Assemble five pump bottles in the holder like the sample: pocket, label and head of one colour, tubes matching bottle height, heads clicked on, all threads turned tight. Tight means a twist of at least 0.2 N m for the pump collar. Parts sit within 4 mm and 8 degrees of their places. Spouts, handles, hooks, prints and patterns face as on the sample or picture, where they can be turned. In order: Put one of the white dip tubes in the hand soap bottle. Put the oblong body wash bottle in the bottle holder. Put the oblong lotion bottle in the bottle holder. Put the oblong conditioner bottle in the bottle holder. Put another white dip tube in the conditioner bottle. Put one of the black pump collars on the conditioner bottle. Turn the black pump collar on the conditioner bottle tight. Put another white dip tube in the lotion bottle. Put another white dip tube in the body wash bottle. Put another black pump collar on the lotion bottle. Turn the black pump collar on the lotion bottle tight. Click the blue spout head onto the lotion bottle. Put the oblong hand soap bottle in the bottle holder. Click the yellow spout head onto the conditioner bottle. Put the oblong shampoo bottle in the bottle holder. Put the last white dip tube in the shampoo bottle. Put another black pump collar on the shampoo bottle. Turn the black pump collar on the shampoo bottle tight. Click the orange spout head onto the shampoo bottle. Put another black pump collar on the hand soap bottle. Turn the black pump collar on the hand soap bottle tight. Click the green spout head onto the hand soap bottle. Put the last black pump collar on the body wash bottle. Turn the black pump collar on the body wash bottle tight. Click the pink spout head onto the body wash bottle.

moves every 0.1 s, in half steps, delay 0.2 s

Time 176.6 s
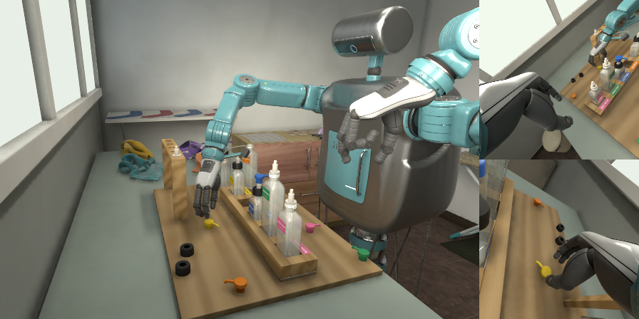C516 R481595444500600500465500406038t515520624i524574625m506573625e506518531 L554535374499598521600500503025t515481624i515426625m507456574e641522353

R498538499
R498532499
R500522500
R500510500
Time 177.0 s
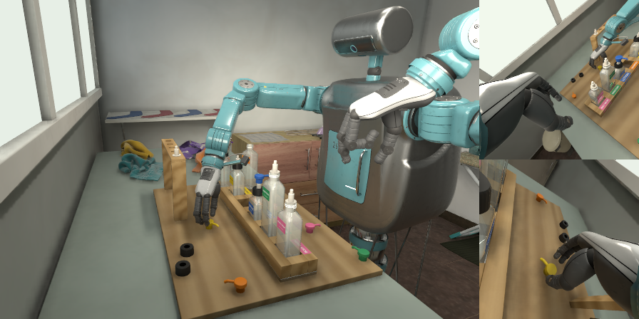C516 R480601444500600500465500406038t515520624i524574625m506573625e506522530 L554535374499598521600500503025t515481624i515426625m507456574e641522353

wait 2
Rt500503500i500497500m500497500
Rt500505500i500495500m500495500
hold
Rt500504500i500495500m500495500
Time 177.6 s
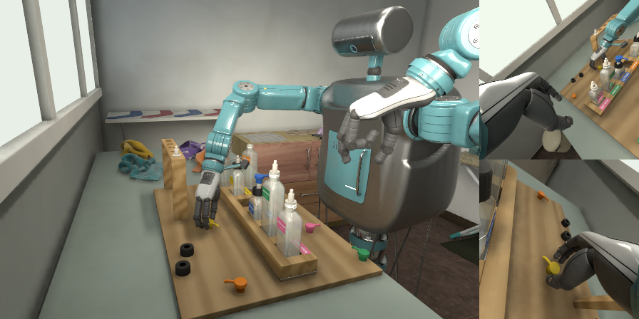C516 R480603444500600500465500406036t515521624i523572625m506572625e506524529 L554535374499598521600500503025t515481624i515426625m507456574e641522353

Rt500503500i500495500m500495500
Rt500503500i500495500m500495500
Rt500503500i500495500m500495500
Rt500504500i500495500m500495500
